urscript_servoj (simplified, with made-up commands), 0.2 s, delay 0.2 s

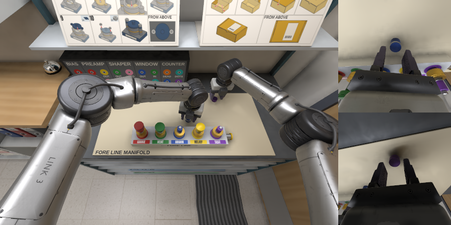R joints 78 29 -83 61 80 -85 31, 668 -248 52, 0 0 -100, 0 -100 0, 42. L joints 95 -2 -114 73 103 -69 57, 535 -92 62, 0 0 -100, -26 -97 0, 41. Torso joints 289. Base. Head 0 59. Camera 228 0 603, 52 0 -85, 0 -100 0
right: servoj([1.3541, 0.5094, -1.4521, 1.0595, 1.4017, -1.4843, 0.5434])
right: rq_move(142)
left: servoj([1.6596, -0.0433, -1.9884, 1.2753, 1.7909, -1.2001, 0.9981])
left: rq_move(143)
set_torso([0.289])
set_base([0.000, 0.000, 0.0000])
set_head([0.0013, 1.0240])

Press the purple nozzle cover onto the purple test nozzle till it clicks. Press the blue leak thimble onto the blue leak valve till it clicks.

right: servoj([1.3333, 0.5025, -1.4531, 1.0460, 1.3905, -1.4637, 0.5386])
left: servoj([1.6446, -0.0452, -1.9946, 1.2695, 1.7800, -1.1905, 0.9988])
set_head([0.0003, 1.0238])
